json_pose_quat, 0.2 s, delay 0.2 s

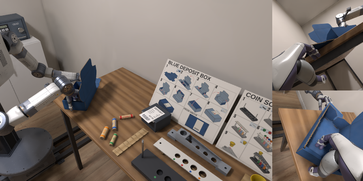R 555 -95 802, -1 -12 -99, 7 99 -12, 61, tips 15 9 124, 24 85 126, 7 85 125, -10 40 66, -21 39 59. L 547 235 720, 57 -76 -31, -18 25 -95, 56, tips 15 -12 124, 24 -82 126, 6 -82 125, -10 -40 66, -22 -39 60. Base. Camera 962 -979 1553, -3 81 -58, 100 4 0
{"right": {"position": [0.555, -0.095, 0.802], "rotation": [0.002, -0.037, -0.997, 0.061], "gripper": 0.061, "thumb": [0.015, 0.009, 0.124], "index": [0.024, 0.085, 0.126], "middle": [0.007, 0.085, 0.125], "ring": [-0.010, 0.040, 0.066], "little": [-0.021, 0.039, 0.059]}, "left": {"position": [0.547, 0.235, 0.720], "rotation": [0.187, -0.253, 0.768, -0.558], "gripper": 0.056, "thumb": [0.015, -0.012, 0.124], "index": [0.024, -0.082, 0.126], "middle": [0.006, -0.082, 0.125], "ring": [-0.010, -0.040, 0.066], "little": [-0.022, -0.039, 0.060]}, "base": [0.000, 0.000, 0.000]}

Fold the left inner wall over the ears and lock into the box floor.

{"right": {"position": [0.555, -0.096, 0.796], "rotation": [0.004, -0.036, -0.997, 0.069], "gripper": 0.062, "index": [0.025, 0.086, 0.126], "middle": [0.007, 0.086, 0.126]}, "left": {"position": [0.547, 0.237, 0.752], "rotation": [0.156, -0.238, 0.807, -0.518], "thumb": [0.015, -0.011, 0.124], "little": [-0.021, -0.039, 0.059]}}
